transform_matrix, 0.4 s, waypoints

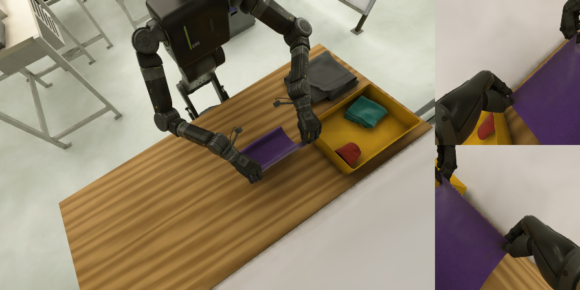R 635 -127 928, 44 16 -88, 83 30 47, 0, tips 15 38 125, 20 50 126, 4 49 125, -12 46 122, -28 49 109. L 636 122 940, 44 -16 -88, -83 31 -47, 0, tips 17 -39 125, 23 -52 126, 4 -47 124, -13 -47 121, -27 -49 110. Base. Camera 800 -305 1786, -41 12 -91, 54 83 -14
right matrix: -0.340 0.830 0.442 0.635 0.941 0.298 0.163 -0.127 0.003 0.471 -0.882 0.928; gripper: 0.000; thumb: 0.015 0.038 0.125; index: 0.020 0.050 0.126; middle: 0.004 0.049 0.125; ring: -0.012 0.046 0.122; little: -0.028 0.049 0.109
left matrix: -0.349 -0.826 0.442 0.636 -0.937 0.309 -0.164 0.122 -0.001 -0.472 -0.882 0.940; gripper: 0.000; thumb: 0.017 -0.039 0.125; index: 0.023 -0.052 0.126; middle: 0.004 -0.047 0.124; ring: -0.013 -0.047 0.121; little: -0.027 -0.049 0.110
base: 0.000 0.000 0.000

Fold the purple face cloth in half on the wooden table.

right matrix: -0.339 0.827 0.448 0.647 0.941 0.297 0.164 -0.129 0.003 0.477 -0.879 0.929; thumb: 0.018 0.068 0.112; index: 0.019 0.033 0.119; middle: 0.005 0.042 0.121
left matrix: -0.341 -0.825 0.450 0.647 -0.940 0.302 -0.158 0.123 -0.005 -0.477 -0.879 0.940; thumb: 0.018 -0.066 0.112; index: 0.019 -0.034 0.118; middle: 0.005 -0.042 0.122; little: -0.027 -0.050 0.110
